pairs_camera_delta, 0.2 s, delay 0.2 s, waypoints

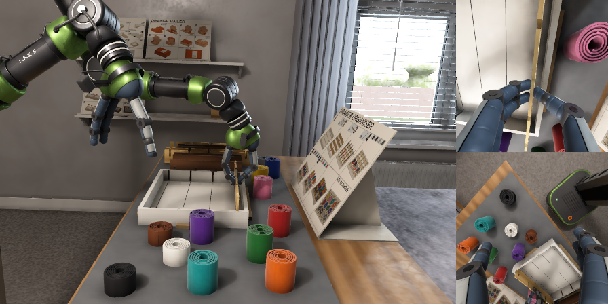R -199 -17 755, -4 97 24, -82 -17 55, 126, tips 0 -75 146, 12 74 147, -12 74 147. L 24 72 1074, -13 96 25, 99 12 3, 0, tips 0 8 145, 12 -8 146, -12 -8 146. Base. Camera 415, 4 -97 -24

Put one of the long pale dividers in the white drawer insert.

R: position x=+0 y=+0 z=+0 rotation rx=+0.1 ry=-0.1 rz=+0.3 index index_x=+0 index_y=+0 index_z=+0 middle middle_x=+0 middle_y=+0 middle_z=+0 | L: position x=-1 y=+23 z=+6 rotation rx=+0.9 ry=+0.0 rz=+0.1 grip=+1 thumb thumb_x=+0 thumb_y=-18 thumb_z=-9 index index_x=+0 index_y=+19 index_z=-9 middle middle_x=+0 middle_y=+17 middle_z=-8 | base forward=+0 left=+0 turn_left=+0.0
